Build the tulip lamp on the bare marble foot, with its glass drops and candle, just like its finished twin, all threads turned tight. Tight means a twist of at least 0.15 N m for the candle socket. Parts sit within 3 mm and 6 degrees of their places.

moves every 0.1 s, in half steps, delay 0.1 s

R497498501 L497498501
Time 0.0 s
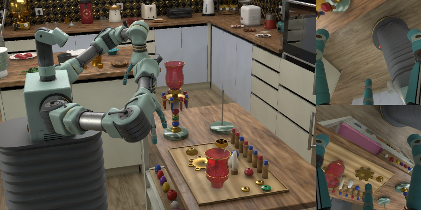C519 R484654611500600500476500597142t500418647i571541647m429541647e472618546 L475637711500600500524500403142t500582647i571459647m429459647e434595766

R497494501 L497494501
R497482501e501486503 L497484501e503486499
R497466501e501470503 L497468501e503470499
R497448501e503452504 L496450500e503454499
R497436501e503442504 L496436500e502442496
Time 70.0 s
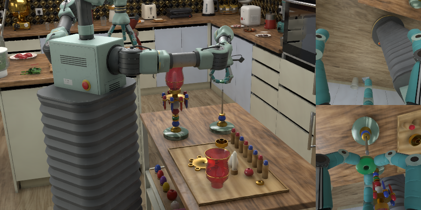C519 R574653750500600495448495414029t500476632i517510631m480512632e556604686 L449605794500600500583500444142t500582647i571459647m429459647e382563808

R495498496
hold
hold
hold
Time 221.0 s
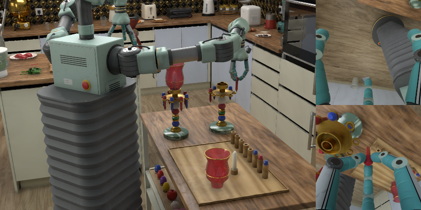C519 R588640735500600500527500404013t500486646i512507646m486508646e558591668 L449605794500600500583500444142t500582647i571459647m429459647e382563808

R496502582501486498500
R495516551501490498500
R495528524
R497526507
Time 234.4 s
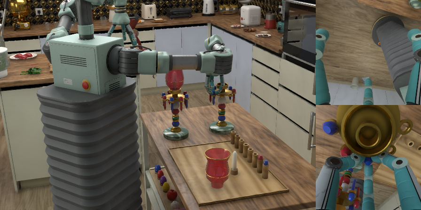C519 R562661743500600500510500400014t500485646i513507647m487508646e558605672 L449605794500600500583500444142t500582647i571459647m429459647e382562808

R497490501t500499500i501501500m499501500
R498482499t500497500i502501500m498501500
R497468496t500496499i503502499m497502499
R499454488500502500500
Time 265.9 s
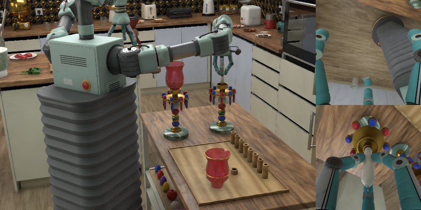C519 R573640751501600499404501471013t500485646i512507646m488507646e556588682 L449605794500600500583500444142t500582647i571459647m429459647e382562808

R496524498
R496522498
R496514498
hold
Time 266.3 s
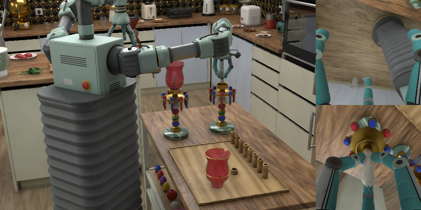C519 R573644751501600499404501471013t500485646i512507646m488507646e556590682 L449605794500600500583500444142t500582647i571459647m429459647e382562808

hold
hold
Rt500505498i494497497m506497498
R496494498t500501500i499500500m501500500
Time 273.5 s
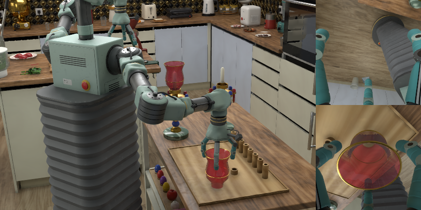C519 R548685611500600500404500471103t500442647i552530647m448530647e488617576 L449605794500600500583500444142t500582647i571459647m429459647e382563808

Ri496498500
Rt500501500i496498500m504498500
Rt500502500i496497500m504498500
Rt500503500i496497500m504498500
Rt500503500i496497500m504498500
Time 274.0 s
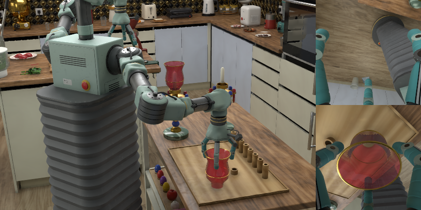C519 R548685611500600500404500471094t500444647i547527647m452527647e488617576 L449605794500600500583500444142t500582647i571459647m429459647e382563808

Rt500503500i496498500m504498500
Rt500503500i496498500m504498500
Rt500504500i496498500m504498500
Rt500505500i496498500m504498500
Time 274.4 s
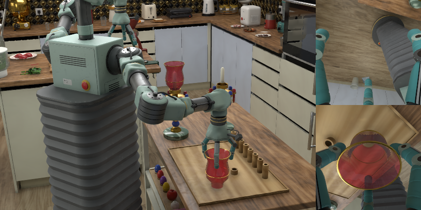C519 R548685611500600500404500471086t500447646i543525647m456525647e488617576 L449605794500600500583500444142t500582647i571459647m429459647e382563808

Rt500505500i496498500m504497500
Rt500499500i496498500m504497500
Rt500502500m504498499
Rt500507499i492495498m509495498
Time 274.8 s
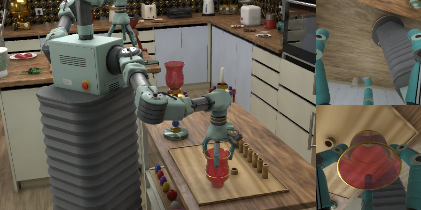C519 R548685611500600500404500471079t500451647i540523647m459524647e488617576 L449605794500600500583500444142t500582647i571459647m429459647e382563808

Rt500512499i487493498m513493498
Ri487493497m513493498
Rt500507499i487493497
Ri487493497m513492497
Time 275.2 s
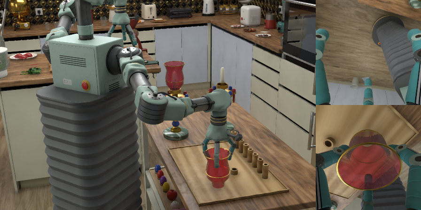C519 R548685611500600500404500471074t500455646i539522646m460523646e488617576 L449605794500600500583500444142t500582647i571459647m429459647e382563808

hold
Ri487494498
hold
R496490498
R496482498t500506500m513494498
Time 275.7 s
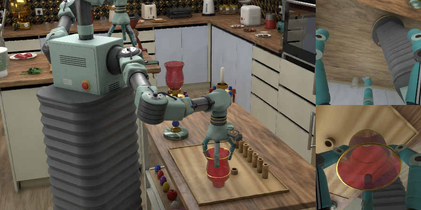C519 R548685611500600500404500471074t500455646i539522646m460523646e488617576 L449605794500600500583500444142t500582647i571459647m429459647e382563808

R497470501
R496458505
R494442522i486495498m514493498
R488430548
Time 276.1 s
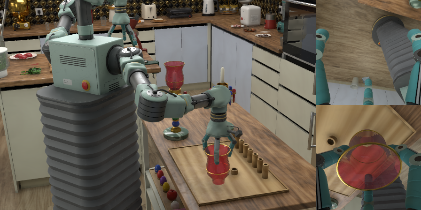C519 R548681611500600499404500471074t500455646i539522646m460523646e488615576 L449605794500600500583500444142t500582647i571459647m429459647e382563808

R484420574e537476507
R482416596
R484414606
R488416612
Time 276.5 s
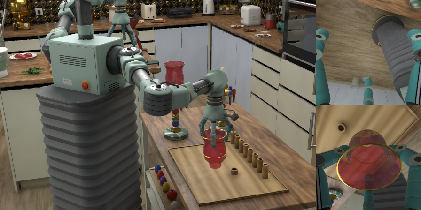C519 R546668624500600499404500471074t500455646i538522647m460524646e493611577 L449605794500600500583500444142t500582647i571459647m429459647e382563808

R490418613502500501500e597482538
R493420615i486495497m514494498e607484550
R495420615e614484562
R499420617e619478571
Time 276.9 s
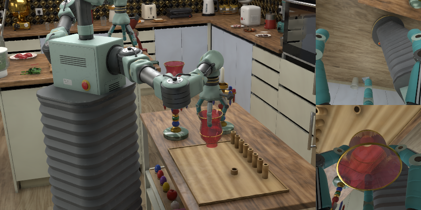C519 R545655643500600500404500471074t500455646i538523647m460524647e508607582 L449605794500600500583500444142t500582647i571459647m429459647e382563808

R501420616e622474588
R503422617e619472598
R506422616e614470609
R509424618
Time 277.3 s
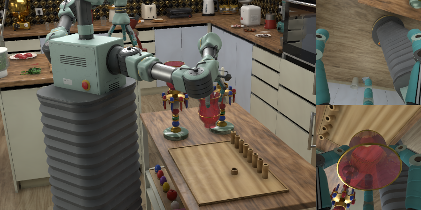C519 R546642663500600500404500471074t500456646i538523647m460524647e528603595 L449605794500600500583500444142t500582647i571459647m429459647e382563808

R512424617
R514424618i485496497m515494498
R517424617
R519426616
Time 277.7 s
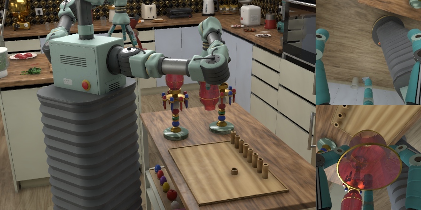C519 R549630683500600500404500471074t500456646i538523647m460524647e545597615 L449605794500600500583500444142t500582647i571459647m429459647e382563808

R523426618e549448633
R526428617t500504500m515495498e535438624
R528428616e521420617
R531428615e511420614
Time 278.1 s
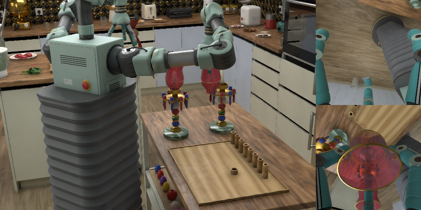C519 R554618704499600500404499471074t500456646i538523647m460524647e554589637 L449605794500600500583500444142t500582647i571459647m429459647e382563808

R534430614e503424617
R535432615e494426617
R540434615e485426622
R544434615
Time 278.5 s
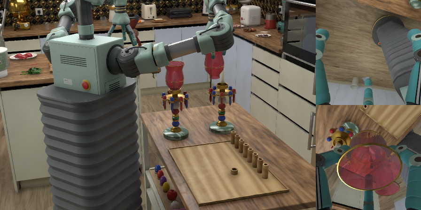C519 R560607723499600500404499471074t500456646i538523647m460524647e555576656 L449605794500600500583500444142t500582647i571459647m429459647e382562808

R548438612
R551444609
R547458596
R539474575
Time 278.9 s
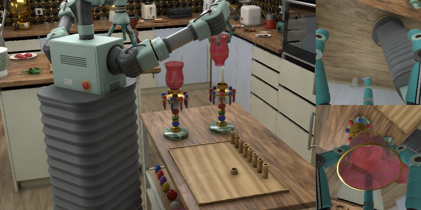C519 R569597743499600500404499471074t500456646i538523647m460524647e550564677 L449605794500600500583500444142t500582647i571459647m429459647e382562808

R526496548
R513516524
R504524506
hold
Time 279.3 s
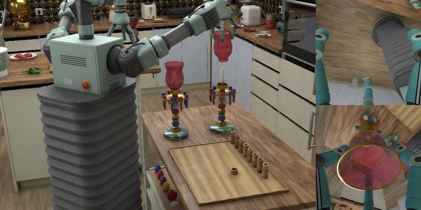C519 R574597751500600500404500471074t500456646i538523647m460524647e546561690 L449605795500600500583500444142t500582647i571459647m429459647e382562808

hold
hold
Rt500504500m516496498
hold
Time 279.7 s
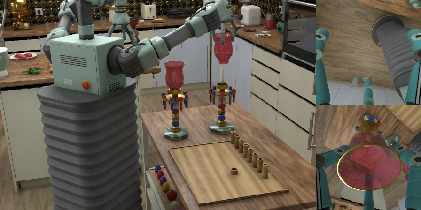C519 R574599751500600500404500471074t500456646i538523647m460524647e547563690 L449605794500600500583500444142t500582647i571459647m429459647e382562808

hold
hold
R493498497i486496497m516494497
hold
Rt500503499i485496497m515494497
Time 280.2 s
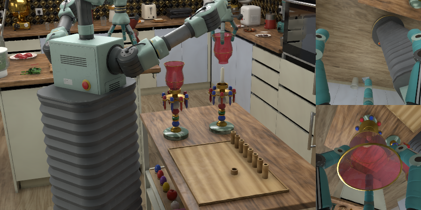C519 R574599751500600500404500471074t500456646i538523647m461525647e547563690 L449605794500600500583500444142t500582647i571459647m429459647e382562808

R495496497i484495497
hold
hold
R496508498498500504500
R499524497497500507500
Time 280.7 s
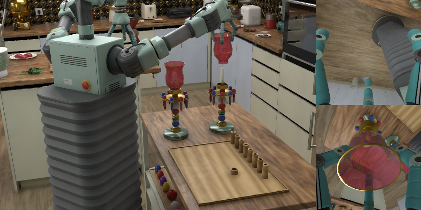C519 R574599751500600500404500471074t500456646i538523647m461525646e547563689 L449605794500600500583500444142t500582647i571459647m429459647e382562808

R499540497496500509500
R499550497496500509500
R498564499
R496576498
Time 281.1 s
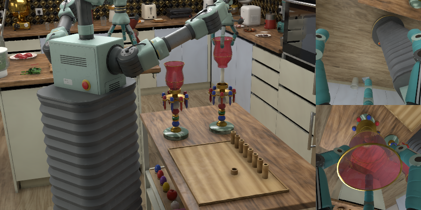C519 R574605751495600498404495471074t500456646i538523647m461525646e548567690 L449605794500600500583500444142t500582647i571459647m429459647e382562808

R496578498
R497572496
R496554498
R495540497
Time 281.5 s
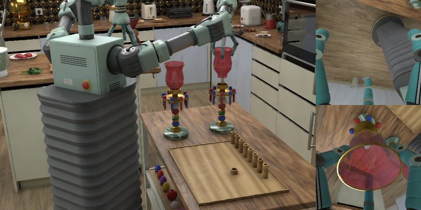C519 R574618751494600497404494471074t500456646i538523647m461525646e552575688 L449605794500600500583500444142t500582647i571459647m429459647e382562808

R494520499
Rm515495498
hold
R496496498
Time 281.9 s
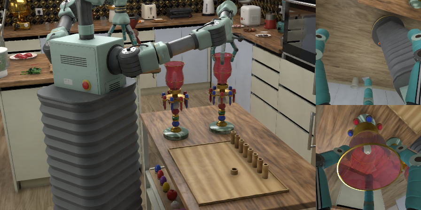C519 R574624751494600497404494471074t500456646i538523647m461525647e553579687 L449605794500600500583500444142t500582647i571459647m429459647e382562808

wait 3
R498500499
R500504500499500502500
R500510500
R497510501
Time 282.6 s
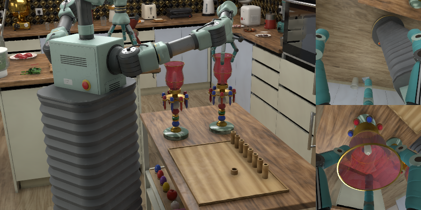C519 R574624751494600497404493471074t500456646i538523647m461525647e553579687 L449605794500600500583500444142t500582647i571459647m429459647e382562808

R496512500
R495510497
R495512497
R495512497
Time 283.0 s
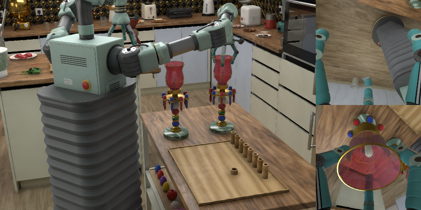C519 R574627751493600497404493471074t500456646i538523647m461525647e553581688 L449605794500600500583500444142t500582647i571459647m429459647e382562808

R496508498
hold
hold
hold
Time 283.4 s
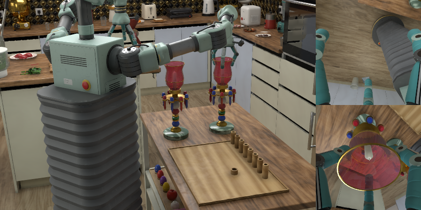C519 R574629751493600497404493471074t500456646i538523647m461525647e554582687 L449605794500600500583500444142t500582647i571459647m429459647e382562808

Rt500502500i489497498m512496498
Rt500501500i496499500m504499500
Rt500499500i501500500m499500500
Rt500498500i502501500m498501500
Rt500496500i502502500m498501500
Rt500496500i503502500m497502500
R496492498t500488501i511506500m489506500
R496486498t500481501i517509500m483508500
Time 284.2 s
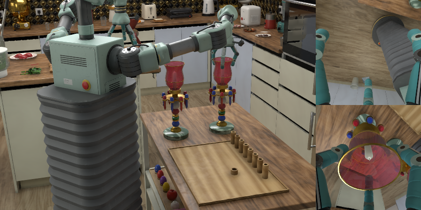C519 R574629751493600497404493471083t500451646i542525647m457527647e554582687 L449605794500600500583500444142t500582647i571459647m429459647e382562808

R496472498m487506500
R496454498
R496430498
R495416497
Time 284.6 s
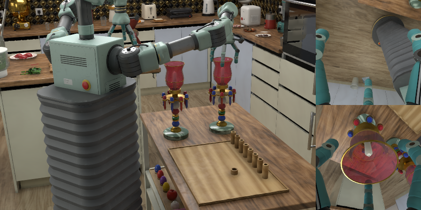C519 R575624751493600497404493471117t500433647i557534647m442534647e553580688 L449605794500600500583500444142t500582647i571459647m429459647e382562808

R498416490i501500500
R502430481
R510446469
R516458459
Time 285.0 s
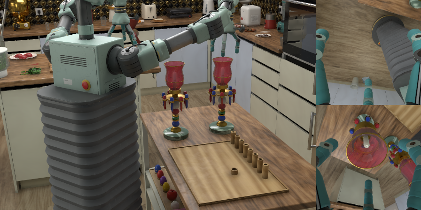C519 R575611750493600497404493471118t500433647i558534647m442534647e550571689 L449605794500600500583500444142t500582647i571459647m429459647e382562808

R525468439
R534476421
R543484403
R544488399
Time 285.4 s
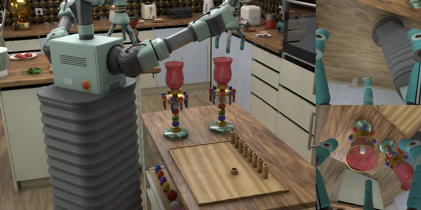C519 R580606740493600497404493471118t500433647i558534647m442534647e551567683 L449605794500600500583500444142t500582647i571459647m429459647e382562808

R538492412
R529494432
R515496460
hold
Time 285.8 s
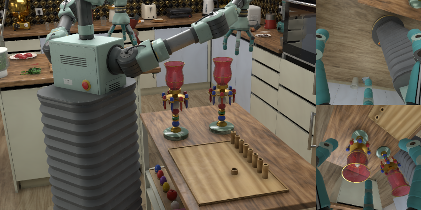C519 R587605725493600497404493471118t500433647i558534647m442534647e552567672 L449605794500600500583500444142t500582647i571459647m429459647e382562808

hold
hold
hold
hold
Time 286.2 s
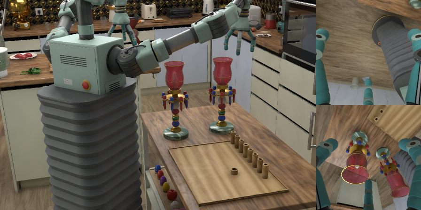C519 R588605724493600497404493471118t500433647i558534647m442534647e552567670 L449605794500600500583500444142t500582647i571459647m429459647e382563808

hold
hold
hold
hold
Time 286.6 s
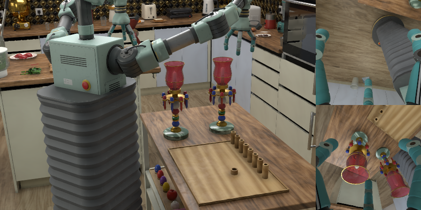C519 R588605724493600497404493471118t500433647i558534647m442534647e552567670 L449605794500600500583500444142t500582647i571459647m429459647e382562808

hold
hold
hold
hold
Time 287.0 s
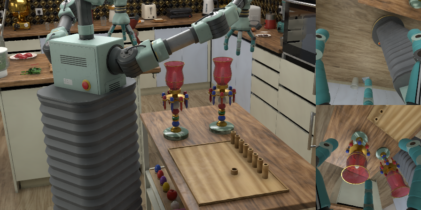C519 R588605724493600497404493471118t500433647i558534647m442534647e552567670 L449605794500600500583500444142t500582647i571459647m429459647e382562808

hold
hold
hold
hold
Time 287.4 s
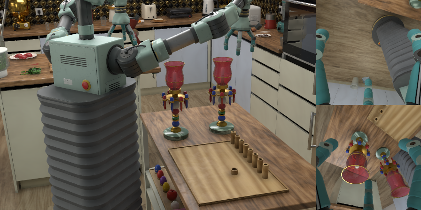C519 R588605724493600497404493471118t500433647i558534647m442534647e552567670 L449605794500600500583500444142t500582647i571459647m429459647e382562808

done
